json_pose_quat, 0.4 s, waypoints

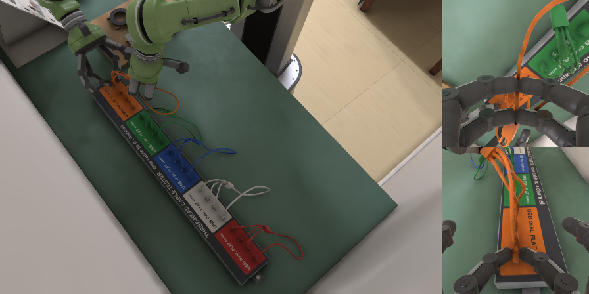R 598 -72 69, 21 85 -47, 97 -24 0, 111, tips 18 -70 147, 18 57 147, -18 10 147, -18 -10 148. L 579 32 126, 7 -14 -99, 89 45 0, 0, tips 18 9 132, 18 -5 132, -18 -6 132, -18 7 132. Base. Camera 885 431 980, -32 -17 -93, -61 79 6
{"right": {"position": [0.598, -0.072, 0.069], "rotation": [0.316, -0.677, -0.528, -0.405], "gripper": 0.111, "thumb": [0.018, -0.070, 0.147], "index": [0.018, 0.057, 0.147], "middle": [-0.018, 0.010, 0.147], "ring": [-0.018, -0.010, 0.148]}, "left": {"position": [0.579, 0.032, 0.126], "rotation": [0.067, 0.524, 0.848, -0.041], "gripper": 0.000, "thumb": [0.018, 0.009, 0.132], "index": [0.018, -0.005, 0.132], "middle": [-0.018, -0.006, 0.132], "ring": [-0.018, 0.007, 0.132]}, "base": [0.000, 0.000, 0.000]}

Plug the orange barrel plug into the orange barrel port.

{"right": {"position": [0.598, -0.072, 0.067], "rotation": [0.316, -0.677, -0.528, -0.404], "thumb": [0.018, -0.070, 0.146], "middle": [-0.018, 0.000, 0.142], "ring": [-0.018, 0.001, 0.142]}, "left": {"position": [0.580, 0.031, 0.126], "thumb": [0.018, 0.001, 0.127], "index": [0.018, 0.007, 0.124], "middle": [-0.018, 0.006, 0.125], "ring": [-0.018, -0.005, 0.125]}}
